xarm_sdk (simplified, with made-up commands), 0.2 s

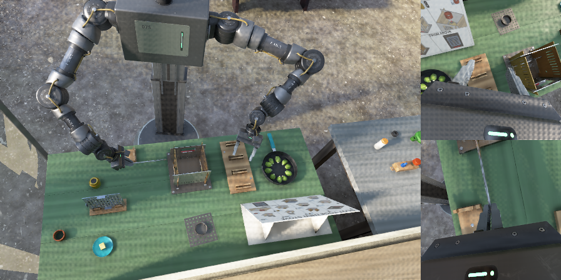R 471 -151 71, -9 49 -87, 98 19 0, 5. L 477 392 257, 54 -18 -82, -32 -95 0, 70. Base. Camera 1062 110 1460, -48 9 -87, -1 99 11
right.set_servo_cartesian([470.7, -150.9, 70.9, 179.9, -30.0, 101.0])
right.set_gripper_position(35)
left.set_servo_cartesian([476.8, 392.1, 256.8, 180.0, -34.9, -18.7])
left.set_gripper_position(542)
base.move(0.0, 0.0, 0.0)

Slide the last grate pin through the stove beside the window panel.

right.set_servo_cartesian([476.5, -121.8, 72.7, 179.7, -30.0, 101.1])
right.set_gripper_position(0)
left.set_servo_cartesian([477.0, 392.2, 256.7, 179.9, -34.9, -18.7])
